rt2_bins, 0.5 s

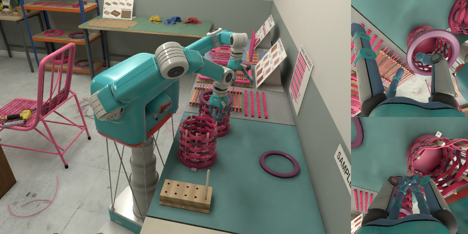R 376 70 221, -1 4 -100, -100 10 1, 1, tips 0 -7 123, 8 0 122, 0 8 123, -7 0 123. L 352 348 281, 1 -1 -100, 28 -96 1, 39, tips 0 26 123, 95 0 110, 0 -26 123, -95 0 109. Base. Camera 679 -919 880, -39 74 -54, 88 47 2

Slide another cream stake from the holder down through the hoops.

0 128 129 118 128 128 128 255 128 128 128 128 128 128 128 128 128 128 128 128 128 128 128 128 128 128 175 128 128 128 128 128 128 128 128 128 128 128 128 128 128 128
